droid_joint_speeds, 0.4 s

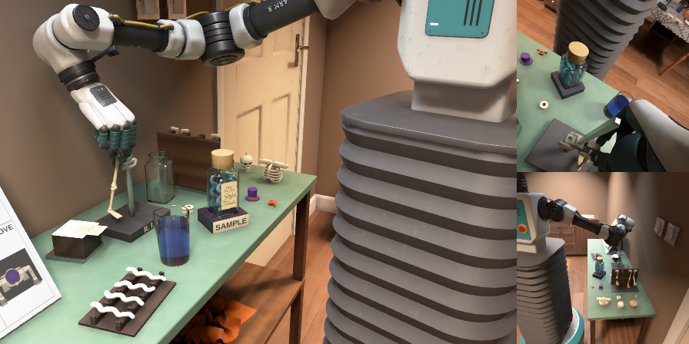R joints 9 66 90 92 -109 -95, 317 -512 163, -8 -20 -98, -24 95 -18, 0, tips 15 37 124, 16 57 125, 7 45 65, -10 42 58, -22 41 52. Torso joints 359. Base. Camera 750 209 427, -72 -61 -34, -65 76 2

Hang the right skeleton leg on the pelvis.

[-0.01, 0.00, 0.00, 0.00, 0.01, -0.01, 1.00, -0.001, -0.003, 0.000, 0.000, 0.000, 0.000, 0.000, 0.000, 0.000, 0.000, 0.000, 0.000, 0.000, 0.000, 0.000, 0.000, 0.000, 0.000, 0.000]
